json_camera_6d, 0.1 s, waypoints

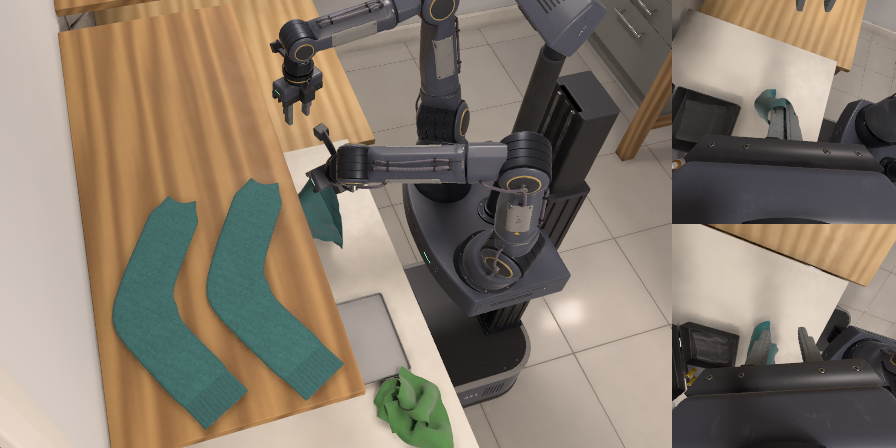R -92 -260 1639, -6 56 82, 76 -51 40, 40. L -28 -107 1531, -28 3 96, 86 -43 27, 2. Base. Camera 1466, 3 -57 -82
{"right": {"position": [-0.092, -0.260, 1.639], "rotation": [-0.645, -0.651, 0.400, 0.762, -0.510, 0.399], "gripper": 0.040}, "left": {"position": [-0.028, -0.107, 1.531], "rotation": [-0.417, -0.904, -0.098, 0.864, -0.428, 0.265], "gripper": 0.002}, "base": [0.000, 0.000, 0.000]}

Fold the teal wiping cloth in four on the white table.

{"right": {"position": [-0.102, -0.279, 1.664], "rotation": [-0.827, -0.502, 0.251, 0.556, -0.666, 0.498], "gripper": 0.040}, "left": {"position": [-0.027, -0.117, 1.508], "rotation": [-0.619, -0.785, 0.018, 0.738, -0.573, 0.357], "gripper": 0.000}, "base": [0.000, 0.000, 0.000]}
